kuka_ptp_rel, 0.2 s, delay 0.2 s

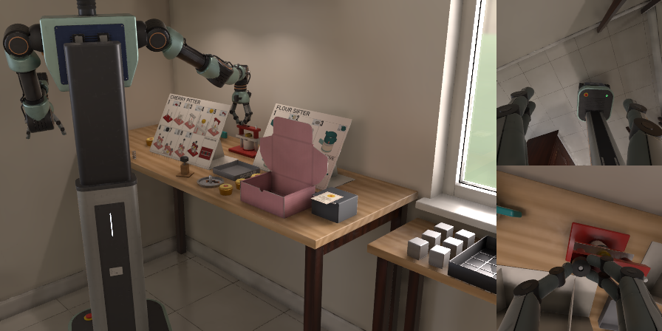R joints 17 55 54 52 -85 110, 415 -673 149, -1 1 -100, -75 -66 0, 18, tips 0 -17 145, 12 19 146, -12 16 146. L joints 13 -5 101 -5 -114 89, 471 211 159, 0 0 -100, 0 -100 0, 126, tips 0 75 145, 12 -74 147, -12 -74 147. Torso joints 901. Base. Camera -2021 75 796, 90 -29 -32, -31 -95 -1

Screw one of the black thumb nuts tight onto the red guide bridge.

R: PTP_REL {A1 0.86, A2 -0.22, A3 -1.08, A4 -0.32, A5 -0.14, A6 21.37}
R: GRIP(2.6)
R: SET_thumb({thumb_x 0.0, thumb_y -2.6, thumb_z 1.8})
R: SET_index({index_x 0.0, index_y 1.8, index_z 1.1})
L: PTP_REL {A1 -0.03, A2 -0.01, A3 0.05, A4 -0.02, A5 -0.01, A6 -0.01}
